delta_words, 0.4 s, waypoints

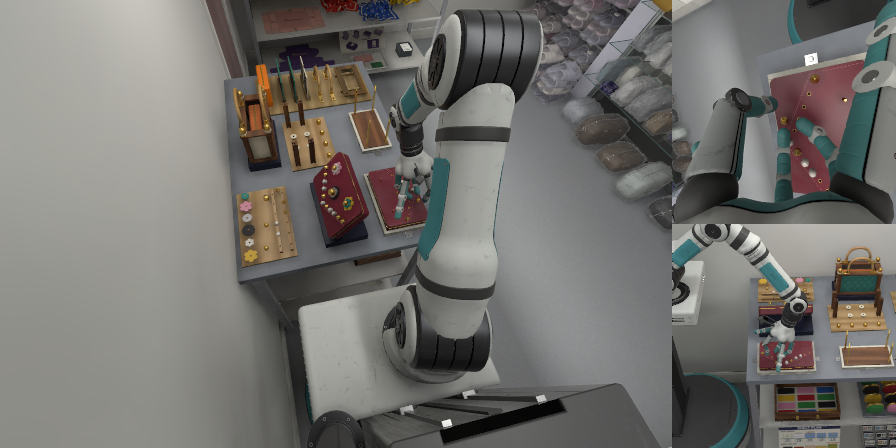R 249 732 521, 28 90 -33, -52 44 73, 33, tips 0 -25 146, 113 -36 129, 15 19 145, -14 19 146, -109 -36 132. Base. Head -12 60. Camera 825, 0 87 50, 100 0 0

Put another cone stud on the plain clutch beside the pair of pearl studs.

R right 11 down 7 away 15 tipnear 10 ccw 4 tipright 6 open 5t500497501i500500500m502503501r498503501l497499496 B500500500
